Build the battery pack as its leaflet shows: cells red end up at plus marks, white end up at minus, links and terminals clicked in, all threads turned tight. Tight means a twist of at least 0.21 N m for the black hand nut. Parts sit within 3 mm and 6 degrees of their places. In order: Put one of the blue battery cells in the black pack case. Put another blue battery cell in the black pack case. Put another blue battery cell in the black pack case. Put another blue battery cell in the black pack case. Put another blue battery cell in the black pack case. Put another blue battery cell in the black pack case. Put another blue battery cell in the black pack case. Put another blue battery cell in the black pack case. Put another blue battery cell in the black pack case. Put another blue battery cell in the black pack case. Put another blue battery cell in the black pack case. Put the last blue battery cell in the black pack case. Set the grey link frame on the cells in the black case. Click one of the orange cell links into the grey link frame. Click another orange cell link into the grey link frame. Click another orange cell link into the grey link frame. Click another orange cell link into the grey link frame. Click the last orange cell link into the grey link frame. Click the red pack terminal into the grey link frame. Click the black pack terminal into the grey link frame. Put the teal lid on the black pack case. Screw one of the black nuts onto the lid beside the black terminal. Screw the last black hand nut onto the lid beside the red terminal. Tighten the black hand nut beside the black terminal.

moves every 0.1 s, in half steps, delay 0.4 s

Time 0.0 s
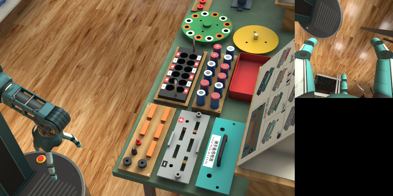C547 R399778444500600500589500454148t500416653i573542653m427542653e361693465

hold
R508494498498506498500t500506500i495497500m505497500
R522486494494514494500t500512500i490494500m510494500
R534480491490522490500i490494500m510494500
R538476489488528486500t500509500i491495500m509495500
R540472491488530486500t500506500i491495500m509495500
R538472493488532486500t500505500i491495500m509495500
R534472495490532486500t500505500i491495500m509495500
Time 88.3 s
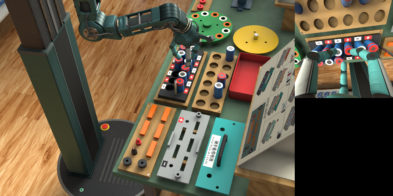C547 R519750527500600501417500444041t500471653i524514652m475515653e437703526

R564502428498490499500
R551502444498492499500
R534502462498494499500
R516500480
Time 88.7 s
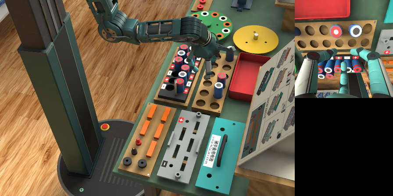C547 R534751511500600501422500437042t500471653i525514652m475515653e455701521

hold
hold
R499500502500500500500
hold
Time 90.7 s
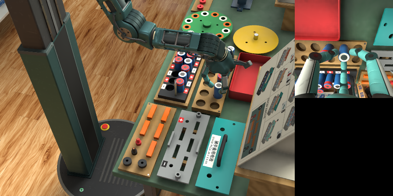C547 R544758500500600500426500433033t500476653i522513653m479512653e470696513

Rt500515492i481489489m519489488
Rt500517492i479488488m521488488
R500496500m521488488
R500480500
R500458500
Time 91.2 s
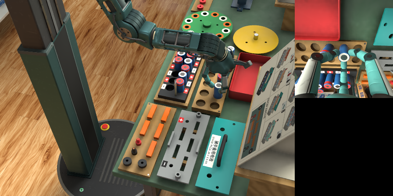C547 R544758500500600500426500433027t500478653i519511653m481511653e470696513

R500434500
R498418499
R493422504
R484438512500502500500
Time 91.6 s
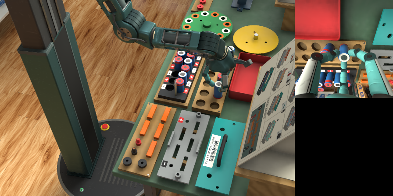C547 R544754500500600500426500433026t500479652i519511652m482511652e470696513

R465464528500506500500
R446484543501508502500
R431494555501510502500
R423498561500512500500
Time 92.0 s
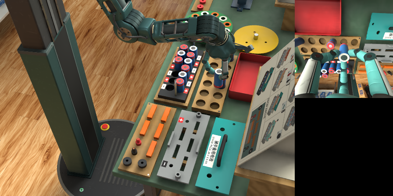C547 R543740500501600500426500433026t500479652i519511652m482511652e470696513

R418500562500512500500
R418500562500512500500
R423500561500512500500
R429502555501510502500
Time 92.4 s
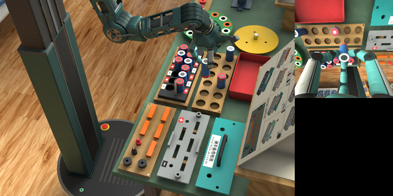C547 R530736510500600500421500438026t500479652i519511652m482511652e460700518

R445510541501508502500
R465520528
R484532514500502500500
R495536505
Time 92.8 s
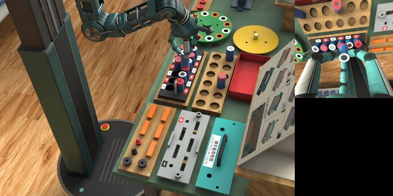C547 R513736523501600499416500446026t500479652i519511652m482511652e440703526

R500524500
hold
hold
hold
